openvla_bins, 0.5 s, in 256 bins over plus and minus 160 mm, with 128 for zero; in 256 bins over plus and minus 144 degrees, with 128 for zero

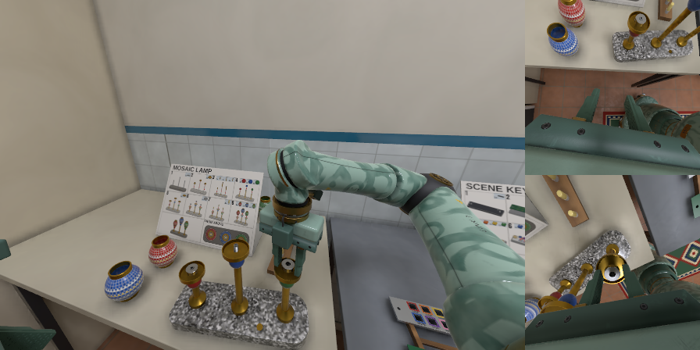R 53 184 363, 0 94 34, 85 18 -49, 35. L -289 236 235, 23 66 72, 89 15 -42, 45. Base. Head -36 20. Camera 482, 0 -94 -34

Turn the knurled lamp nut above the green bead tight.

128 128 128 128 103 119 0 128 128 128 128 128 128 104 128 128 128 128 128
